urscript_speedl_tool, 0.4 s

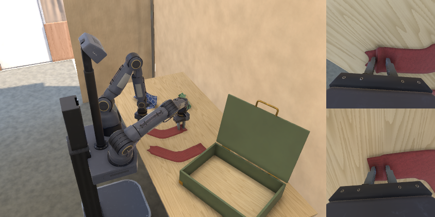R 131 1373 1652, 1 100 0, -90 1 -44, 29. L -147 1373 1658, 0 100 0, 87 0 -50, 30. Base. Camera 1387, 0 59 81, 100 0 0

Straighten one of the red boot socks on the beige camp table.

speedl(in_tool([0.001, 0.009, -0.001, 0.00, -0.01, 0.00]), a=5) # right
rq_move(234) # right
speedl(in_tool([0.001, 0.009, -0.001, 0.01, 0.00, 0.00]), a=5) # left
rq_move(232) # left
set_base([0.000, 0.000, 0.000])
